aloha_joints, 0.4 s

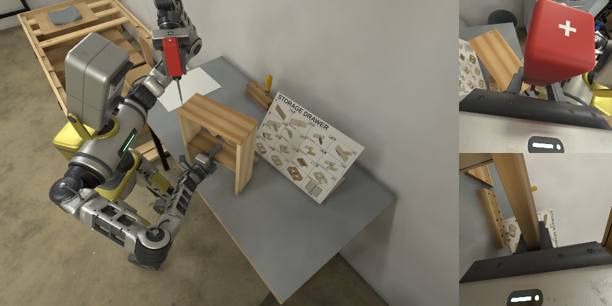R joints 89 16 -118 113 -53 -37 46, 382 166 175, 31 95 0, 0 0 100, 15. L joints 127 61 -51 108 138 -98 13, 249 177 510, 29 -64 -71, -91 -42 0, 42. Torso joints 367. Base. Camera 596 -438 1001, -16 58 -80, 96 27 0
[2.209, 1.073, -0.884, 1.890, 2.404, -1.711, 0.233, 0.38, 1.546, 0.285, -2.061, 1.964, -0.920, -0.643, 0.802, 0.13, 0.367, 0.000, 0.000, 0.000]

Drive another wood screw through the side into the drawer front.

[2.213, 1.083, -0.891, 1.900, 2.409, -1.703, 0.230, 0.29, 1.551, 0.284, -2.063, 1.965, -0.912, -0.641, 0.799, 0.00, 0.368, 0.000, 0.000, 0.000]
